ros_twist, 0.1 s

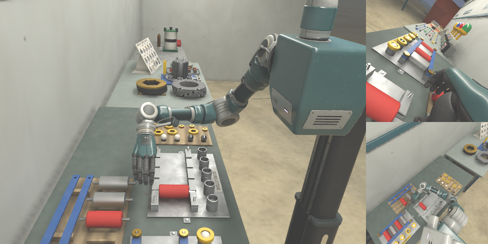R 447 -112 109, -1 26 -96, 2 96 26, 59, tips 15 9 124, 21 84 125, 4 84 125, -13 85 122, -27 87 109. Base. Camera 436 699 693, -10 -90 -42, -99 8 5

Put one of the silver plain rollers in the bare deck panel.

twist: {linear: {x: 0.225, y: 0.035, z: -0.004}, angular: {x: 0.01, y: -0.04, z: -0.08}}
gripper: {position: 0.060}
thumb: {thumb_x: 0.000, thumb_y: 0.000, thumb_z: 0.000}
index: {index_x: 0.000, index_y: 0.000, index_z: 0.000}
middle: {middle_x: 0.000, middle_y: 0.000, middle_z: 0.000}
ring: {ring_x: 0.000, ring_y: 0.000, ring_z: 0.000}
little: {little_x: 0.000, little_y: 0.000, little_z: 0.000}
cmd_vel: {linear: {x: 0.000, y: 0.000}, angular: {z: 0.00}}
